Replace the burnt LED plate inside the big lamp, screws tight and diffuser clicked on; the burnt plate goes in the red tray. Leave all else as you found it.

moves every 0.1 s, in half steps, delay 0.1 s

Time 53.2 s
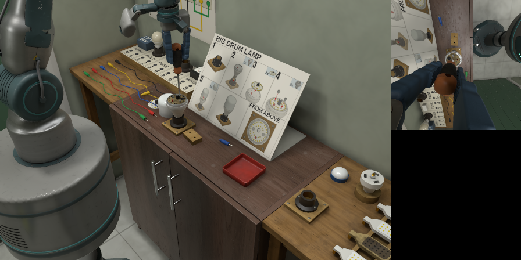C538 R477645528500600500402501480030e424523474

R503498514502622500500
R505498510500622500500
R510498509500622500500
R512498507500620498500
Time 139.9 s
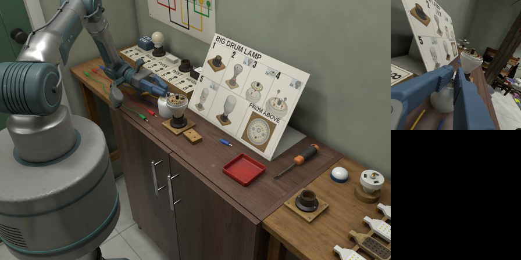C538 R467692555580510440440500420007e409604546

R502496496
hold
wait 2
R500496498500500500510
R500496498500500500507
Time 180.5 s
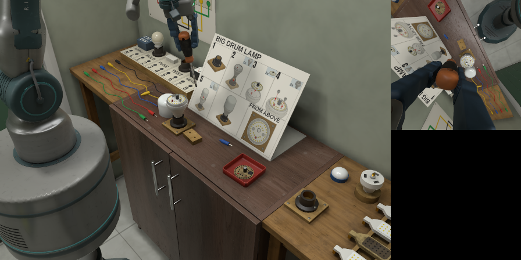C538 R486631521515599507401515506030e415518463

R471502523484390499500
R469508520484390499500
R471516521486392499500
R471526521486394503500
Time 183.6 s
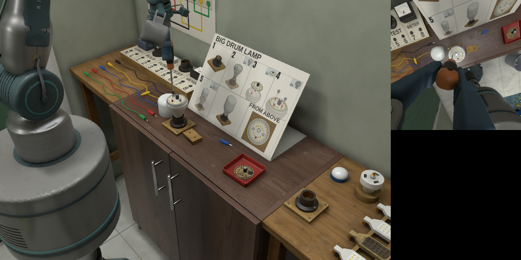C538 R473645531504600500506500400030e421522475

R498506498
R498504498
R498504498
R498504500
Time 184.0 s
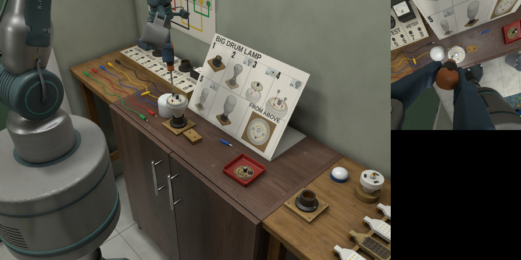C538 R473646531504600500506500400030e422523475

R498498498
hold
hold
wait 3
R490500503500548500500
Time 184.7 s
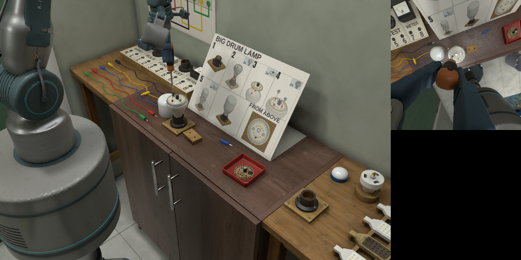C538 R473646531504600500507500400030e422523475

R484502509500596500500
R483502513500618500500
R487502515500620502500
R493502518500620502500
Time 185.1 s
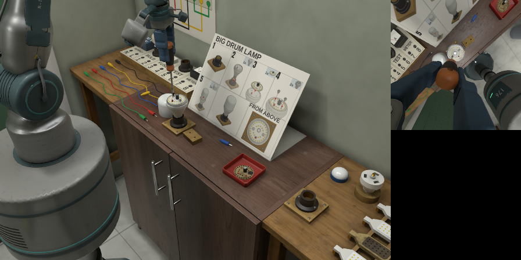C538 R471646533504600498453500411030e422523477

R497502518502620502500
R501502518502620500500
R505502516502620500500
R509502514502620500500
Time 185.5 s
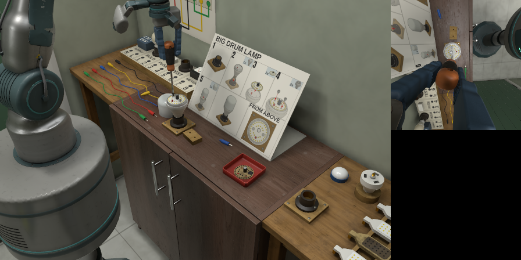C538 R471646537501600495402500479030e424525481

R513502511502620500500
R516502509502620498500
R518502505502622498500
R518502499502622498500
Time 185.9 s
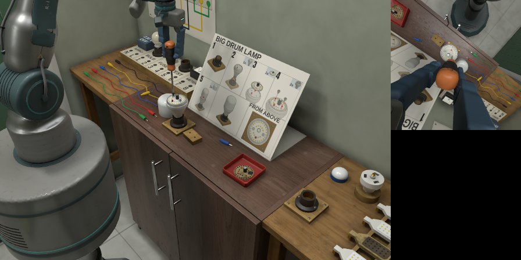C538 R474646540497600496421500561030e427527483

R518502495502620498500
R516502491500620498500
R515502489500620498500
R511502485498620498500
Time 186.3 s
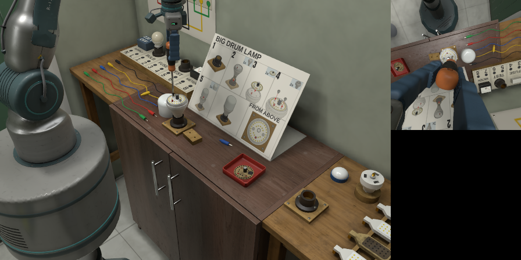C538 R478646539495600500496500600030e429528482

R509502482498620498500
R505502480498620498500
R501502478498622498500
R495502478498622498500
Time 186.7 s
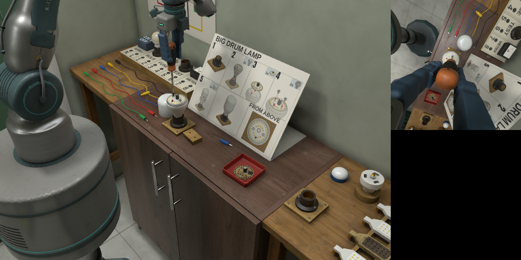C538 R480647536496600503574501568030e429526479

R493500480498610498500
R495494490
R498486500498500500500
R499484510498440500500
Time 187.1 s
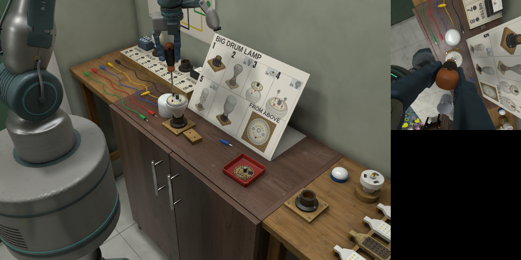C538 R479646533500600505600500503030e427525476

R499490516500400500500
R497496518502382500500
R495498516502380500500
R491496514502380500500
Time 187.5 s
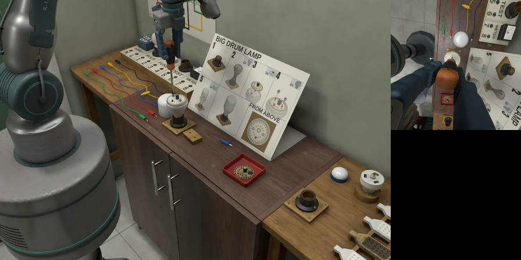C538 R480645536498600503580500560030e428526478

R487496513502378500500
R483496511502378502500
R482498507502378502500
R482498503502380502500
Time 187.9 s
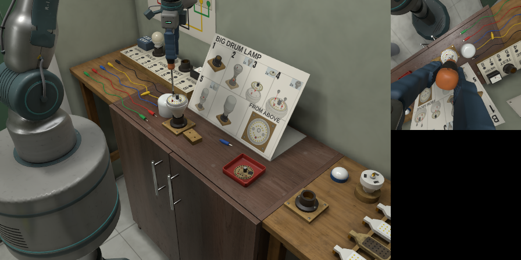C538 R478645539496600500503500600030e428527481

R480498501500380500500
R478496497500378500500
R480496493500378502500
R483496487500378502500
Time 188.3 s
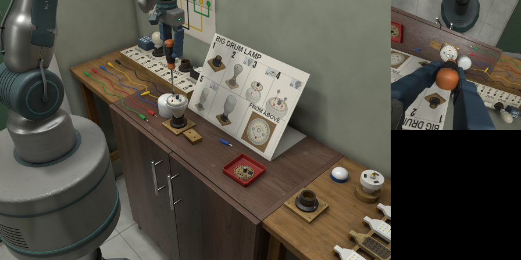C538 R474645539497600497425500566030e426526481

R487498485500378502500
R489498481500378500500
R493498480500378500500
R497496480500378500500
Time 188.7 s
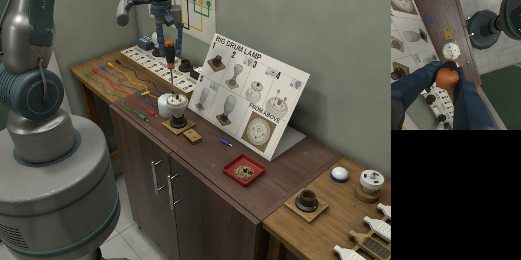C538 R471645537500600496401499483030e423525479

R501496480500380500500
R505498482500380500500
R509498484500382500500
R509498486498406498500
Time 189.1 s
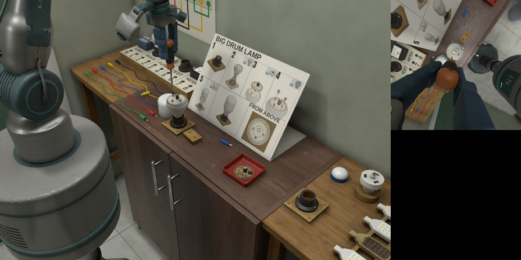C538 R472645533503600498451500413030e422523476

R507496490500434498500
R502496496500460498500
R500498498500478500500
R498498498500490500500
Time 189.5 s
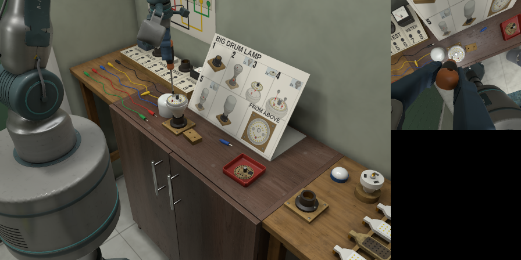C538 R473645531504600500502500400030e422523475

hold
hold
hold
hold
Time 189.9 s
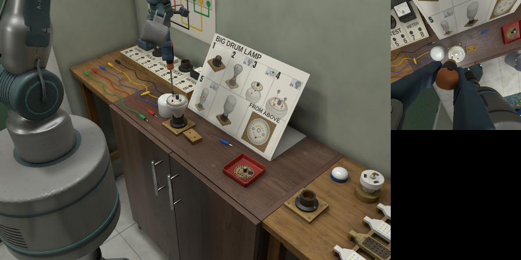C538 R473645531504600500506500400030e422523475

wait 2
R498500500
R500504500
R500508500
R498510498
hold
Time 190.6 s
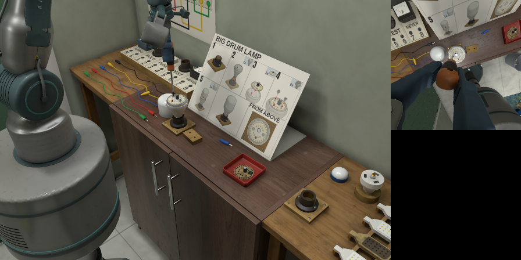C538 R474646531504600500506499400030e422523476

hold
hold
R490502503500548500500
R484502509500596500500
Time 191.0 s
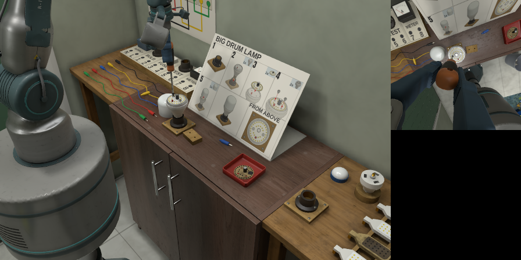C538 R473647531504600500504500400030e422523476

R483502513500618500500
R487502515502620502500
R493502518502620502500
R497502518502620502500
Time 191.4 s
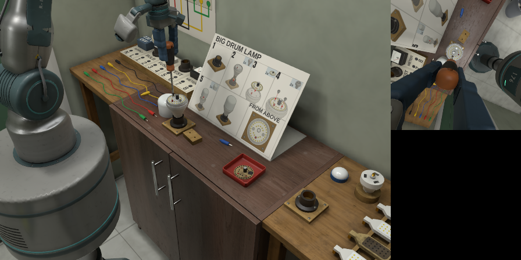C538 R471647534503600496428500431030e422524478

R501502518502620500500
R505502516502622500500
R509502514502622500500
R511502513502620498500
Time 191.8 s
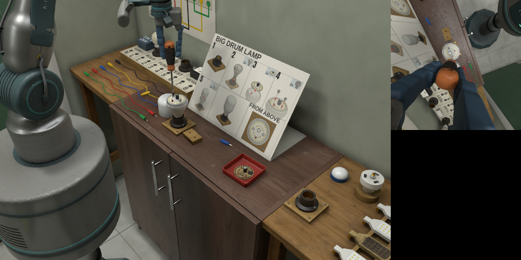C538 R472647538499600494401500511030e425526482

R514502509502620498500
R518502505502622498500
R518502499504622498500
R518502497502620496500
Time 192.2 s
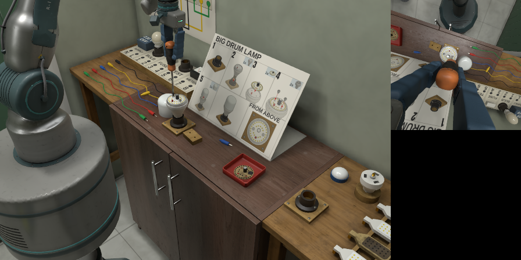C538 R475647540495600496445500583030e428528483

R516502493502620496500
R517502489500622496500
R513502485500622496500
R511502483500620496500
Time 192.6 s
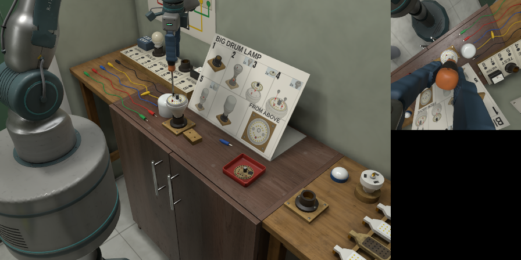C538 R479647538495600501528501596030e429528482

R505502480500620496500
R501502478498622496500
R497502478498622498500
R495500482498610498500
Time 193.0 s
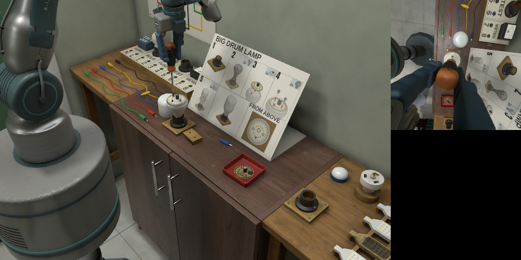C538 R480647535498600504592500540030e429526479

R495492490
R496486502498500498500
R499484510498440500500
R501490514500400500500
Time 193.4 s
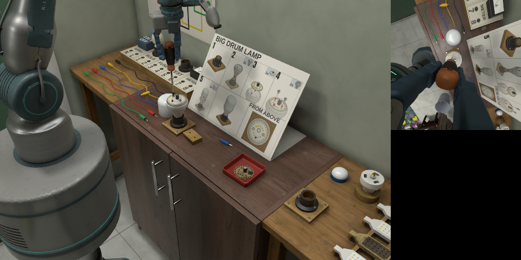C538 R479645534499600504599500513030e427525477

R499496516502382500500
R495498516502380500500
R489498515502380500500
R487498513502380502500
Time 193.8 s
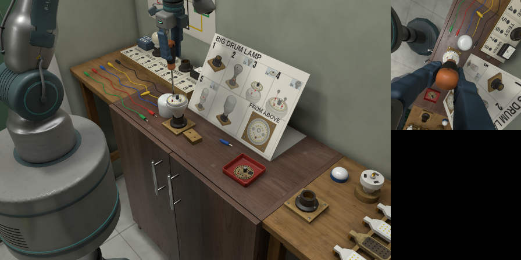C538 R479645537497600502556500583030e428526479

R483496511502378502500
R482498507502378502500
R480498503502378500500
R480498499500380500500
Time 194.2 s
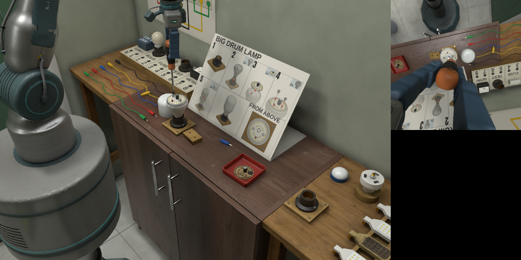C538 R476645539496600499470500596030e428527481

R480496497500380502500
R480498493500378502500
R483498489500378502500
R485498485500378500500
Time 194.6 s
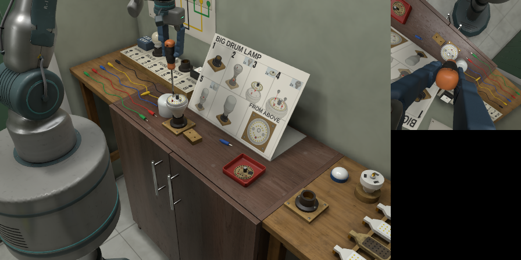C538 R473645539498600496407500537030e425526481

R489496481500378500500
R493496480500378502500
R499498480500380502500
R503498480500380500500
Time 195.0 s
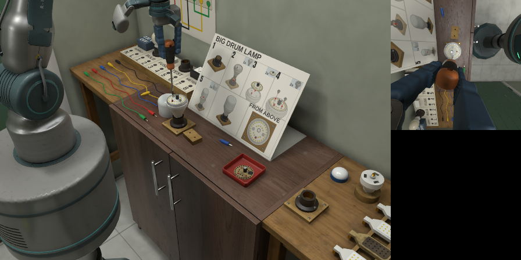C538 R471645535501600497413499451030e423524479

R505498482500378500500
R507496484500382498500
R507498486500406498500
R505498490500434498500
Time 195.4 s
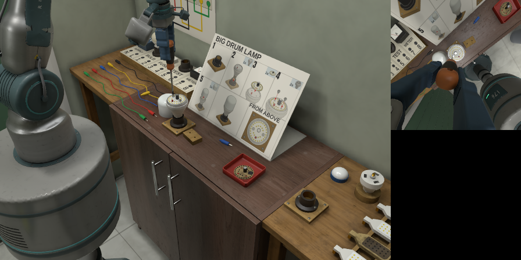C538 R472645532503600499479500402030e422523476

R504498496500460500500
R502500498500478500500
R500504498
R496510498500498498500
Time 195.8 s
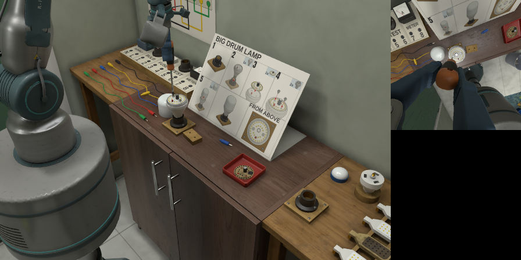C538 R474646531504600500506500400030e422523475

R496506498500498500500
hold
R498502498
hold
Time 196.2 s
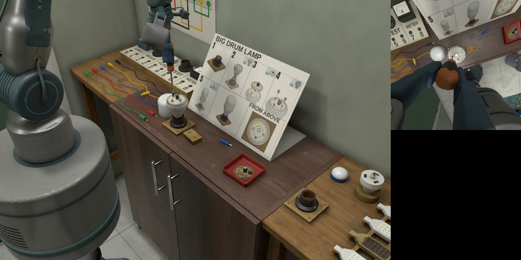C538 R474647531504600500507500400030e422523476

R496502500500508500500
R490502503500548500500
R484502507500592500500
R483502513500616500500
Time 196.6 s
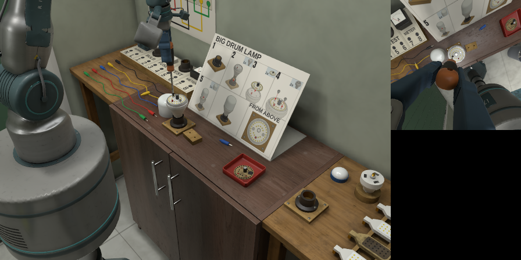C538 R473647532504600499484500401030e422523476

R487502515500622502500
R493502518502622502500
R497502518502620502500
R501502518502620500500
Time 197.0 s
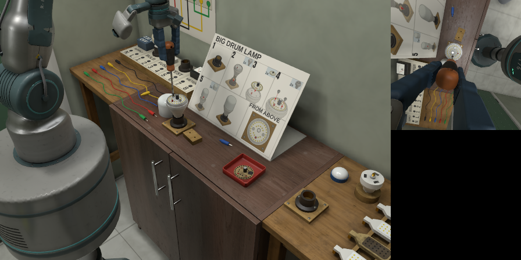C538 R471647536502600495409500458030e423525480

R505502516502622500500
R509502514504622498500
R511502513504620498500
R516502509502620498500
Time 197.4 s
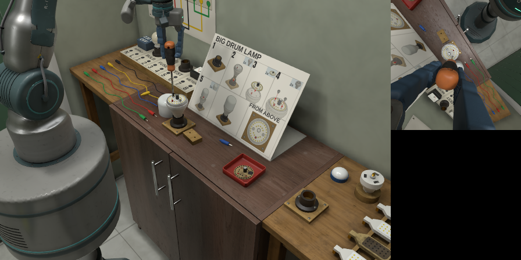C538 R472647539498600495405500532030e425526482

R518502505502622498500
R518502501502622498500
R518502497502622496500
R516502493502622496500
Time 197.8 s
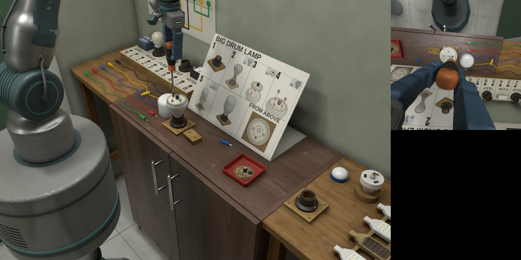C538 R476647540495600497464501593030e428528483

R517502489500622496500
R513502485500620496500
R511502483500620496500
R505502480500622496500
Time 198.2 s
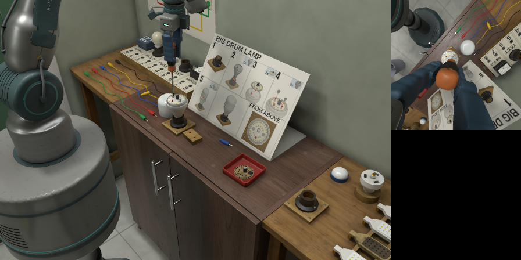C538 R479647538495600502548501588030e430527481

R501502478498622496500
R497502478498622498500
R495500482498610498500
R495492490
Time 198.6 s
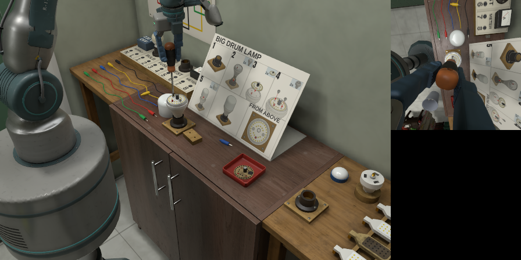C538 R480647533499600505599501511030e427525477

R498486502498500498500
R499484510498440498500
R501490514500400500500
R499496516500382502500
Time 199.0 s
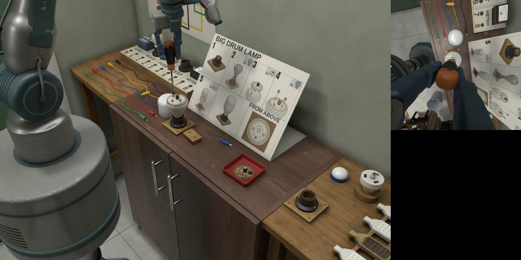C538 R480645535499600503595500532030e427525477

R495498516502380502500
R489498515502380500500
R487496513504380500500
R483496511502378500500
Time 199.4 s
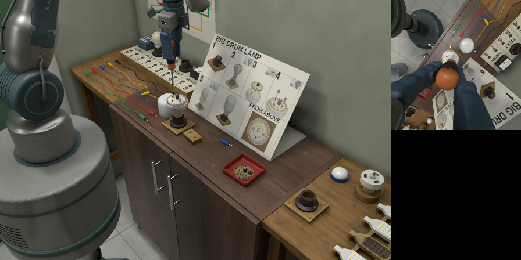C538 R479645538497600501536500593030e428526480

R482498507502378502500
R480498503500378502500
R480498501500380502500
R480498497500380500500
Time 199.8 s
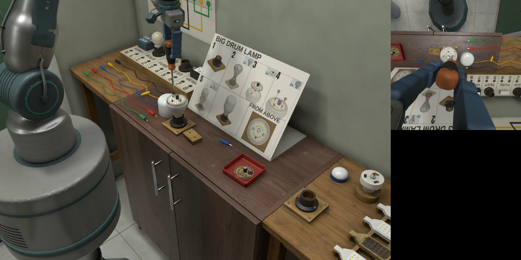C538 R475645540496600498450500587030e427527482

R480498491502378502500
R483498487500378502500
R487496485500378500500
R489498483500378500500
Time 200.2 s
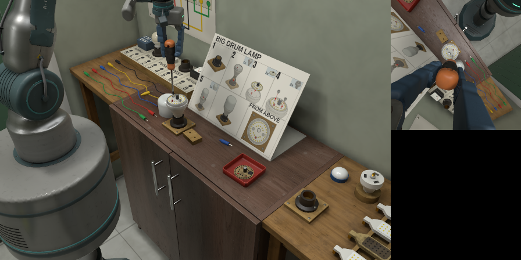C538 R472645538499600496401499516030e425526481

R493498482500378502500
R497498480500380500500
R501496480500380500500
R505498480500378500500
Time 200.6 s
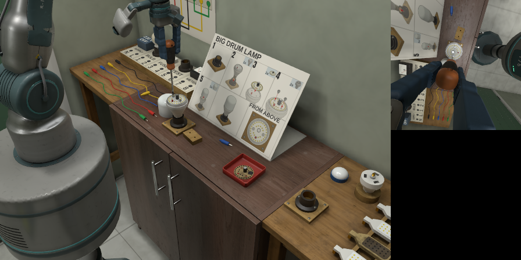C538 R471645534502600497425500434030e423524478

R509498484500382500500
R509498488500406498500
R506496492500434498500
R502496494500460498500
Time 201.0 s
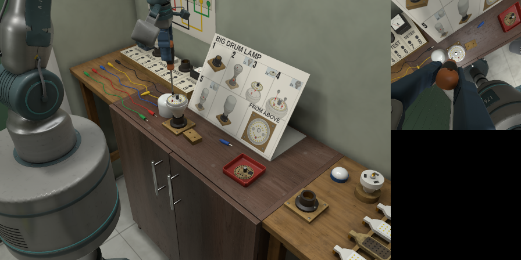C538 R473646532503600500491500400030e422523476

R500498496500478498500
R498506498500490500500
R498510498
R498508498
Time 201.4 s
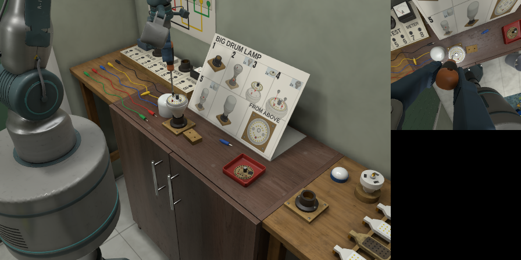C538 R474646531504600500506500400030e422523475

hold
hold
R490502503500548500500
R484502509500596500500
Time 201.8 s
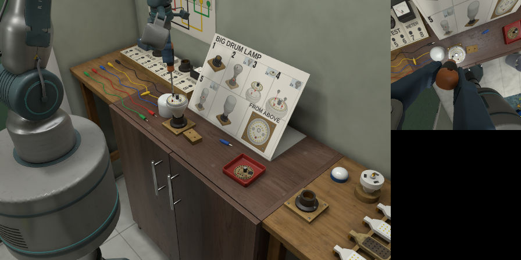C538 R473647531504600500504500400030e422523476

R483502513500620500500
R487502515500622502500
R493502518502622502500
R497502518502620502500
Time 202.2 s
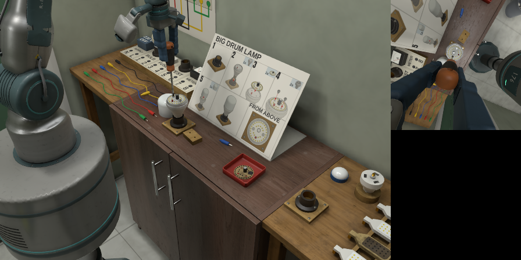C538 R471647534503600496427500431030e422524478

R501502518502620500500
R503502518502620500500
R507502514502622498500
R511502513504622498500
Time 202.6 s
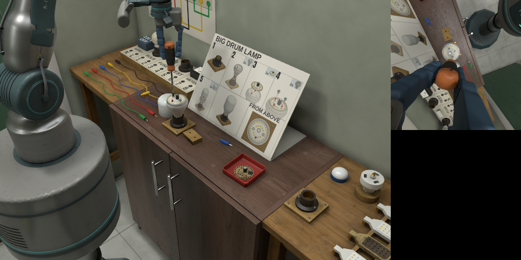C538 R472647538500600494401500511030e425526482

R516502509504622498500
R518502505504620498500
R520502501502620498500
R518502497502622496500
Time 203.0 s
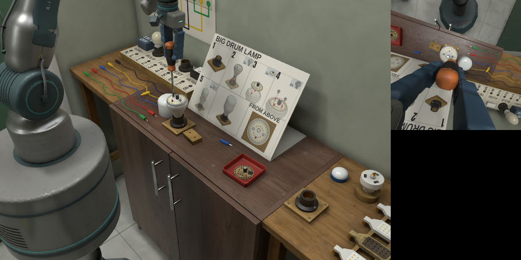C538 R475647540496600496445501583030e428528483

R518502493502622496500
R517502489500622496500
R513502485500620496500
R509502482500620496500
